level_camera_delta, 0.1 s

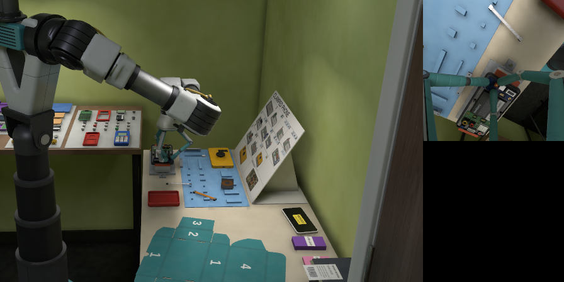R -123 847 1743, 0 100 0, -99 0 -13, 17, tips 0 -15 168, 13 7 168, -13 8 168. Base. Camera 1677, 2 39 92, 100 -4 0

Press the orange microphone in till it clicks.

R498499500500500500495t500504500i497499500m503498500 B500500500
